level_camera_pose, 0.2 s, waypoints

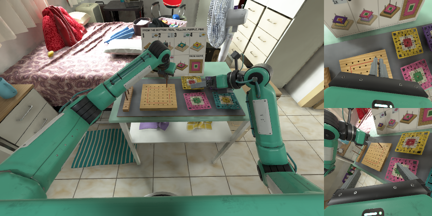R 175 378 458, -67 58 46, 73 41 55, 110. L 27 443 612, 18 89 43, 92 -1 -39, 5. Base. Camera 557, 0 76 65, 100 0 0
R544595365433558546573541555110 L507611403518589543592499461005 B500500500

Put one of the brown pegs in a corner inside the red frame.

R544594365433558546573541555110 L507611402518589543592500461000
